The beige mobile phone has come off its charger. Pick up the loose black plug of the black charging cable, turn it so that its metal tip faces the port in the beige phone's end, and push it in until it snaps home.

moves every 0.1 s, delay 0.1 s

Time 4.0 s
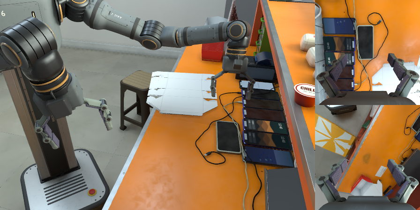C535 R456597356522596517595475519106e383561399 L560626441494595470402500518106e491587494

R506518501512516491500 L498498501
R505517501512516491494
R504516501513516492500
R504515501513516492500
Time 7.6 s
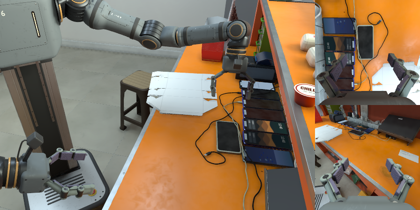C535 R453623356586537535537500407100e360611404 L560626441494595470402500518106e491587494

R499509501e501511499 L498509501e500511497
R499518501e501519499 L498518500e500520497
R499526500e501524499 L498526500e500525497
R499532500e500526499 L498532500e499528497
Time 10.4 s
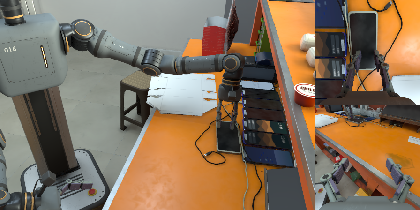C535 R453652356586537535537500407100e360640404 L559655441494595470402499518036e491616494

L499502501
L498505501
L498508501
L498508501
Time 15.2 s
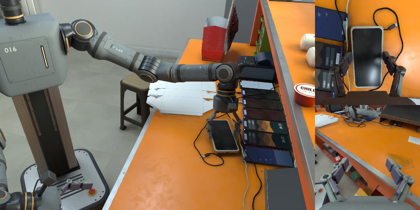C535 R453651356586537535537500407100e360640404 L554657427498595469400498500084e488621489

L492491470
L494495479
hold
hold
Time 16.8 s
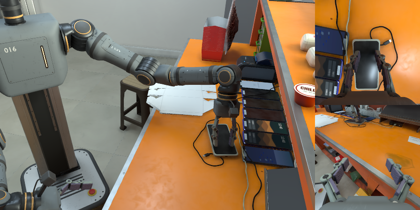C535 R453651356586537535537500407100e360640404 L552655418498595469400498500036e487618479

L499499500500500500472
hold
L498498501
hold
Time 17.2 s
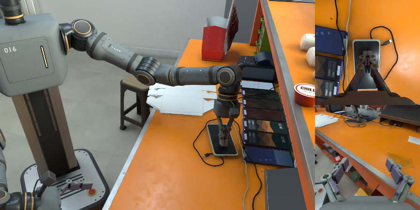C535 R453652356586537535537500407100e360640404 L553655418498595469400498500000e487618479

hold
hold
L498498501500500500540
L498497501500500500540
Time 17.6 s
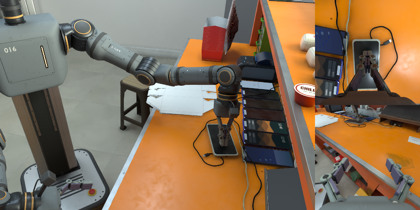C535 R453652356586537535537500407100e360640404 L552655418498595469400498500000e487618479

L499497504500500499540
L499498508500500499540
L499499511500500499540
L499499511500501499540
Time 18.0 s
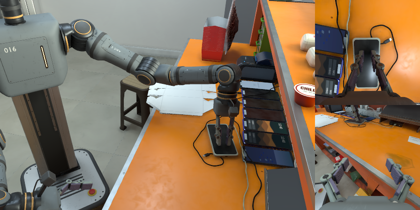C535 R453652356586537535537500407100e360640404 L553655419499595469400499500027e487618480

L499499511500501499540
L500500511500501499540
L500500511500500500538
L499501511500500500500
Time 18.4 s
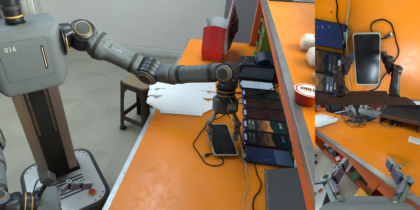C535 R453651356586537535537500407100e360640404 L553655423500595469400500501083e487620484

L499504508
L498509505
L499512502
L499512500
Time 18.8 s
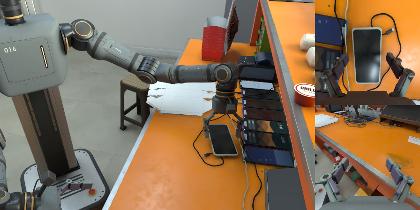C535 R453651356586537535537500407100e360640404 L553658425500595469400500501100e487621487

hold
L498503500
hold
L498499501499500499460
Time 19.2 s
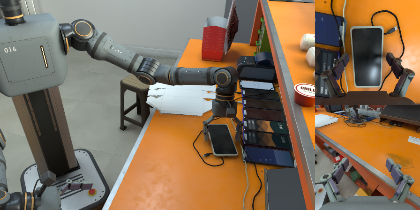C535 R453651356586537535537500407100e360640404 L553660425499595469400500501100e487622487

L499498501499500499460
L499498501500500500460
L499498501500500500460
L498499500500500500460
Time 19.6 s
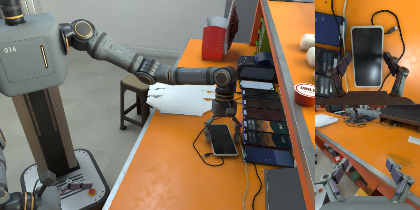C535 R453651356586537535537500407100e360640404 L553660425500595469400500501084e487622488

L498499500500500500490
L498499500500500500490
L498499500500500500490
hold
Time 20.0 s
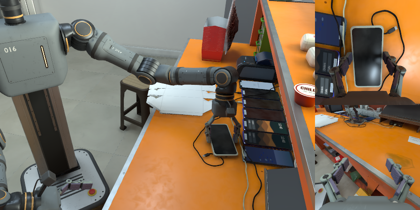C535 R453651356586537535537500407100e360640404 L553660425500595469400500501084e487622488

hold
hold
hold
L498491497
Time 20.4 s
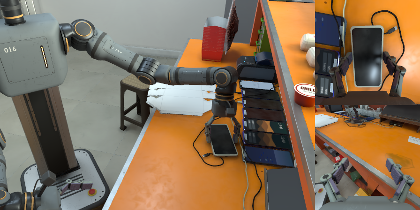C535 R453651356586537535537500407100e360640404 L553660425500595469400500501083e487622488

L497485493
L496481484
L494483478
L494488481
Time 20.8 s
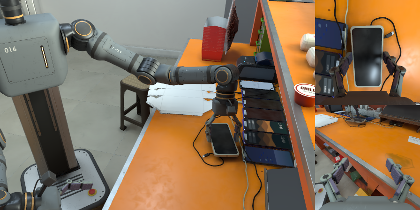C535 R453651356586537535537500407100e360640404 L552656421500595469400500501083e487620483

L496493489
hold
hold
hold
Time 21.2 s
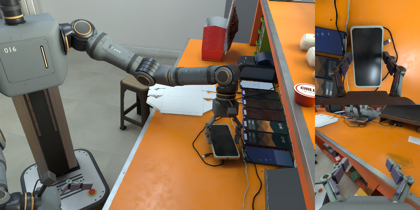C535 R453652356586537535537500407100e360640404 L552655418500595469400500501083e486619480

L490498494500492500500
L482498487500484500500
L475498481500478500500
L474497480500477500500
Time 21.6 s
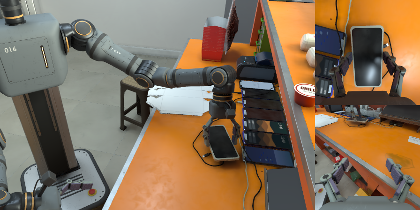C535 R453652356586537535537500407100e360640404 L548655415504595469401500489083e485622481

L473498480500477501500
L474498481500477501500
L474498480500478501500
L474498480500478500500
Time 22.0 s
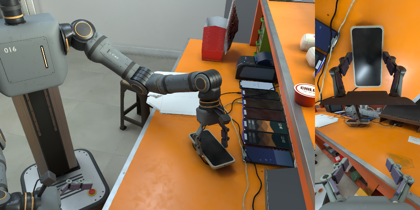C535 R453652356586537535537500407100e360640404 L540655408512595472408500461083e481629480

L474498480500477500500
L473498481500477500500
L474498481500477500500
L474498480500477500500
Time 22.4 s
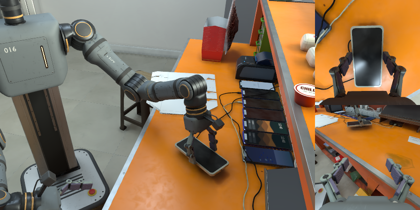C535 R453652356586537535537500407100e360640404 L531655401519595476422500437083e475633474

L474498480500477501500
L473497480500477501500
L473497481500477500500
L474497480500477500500
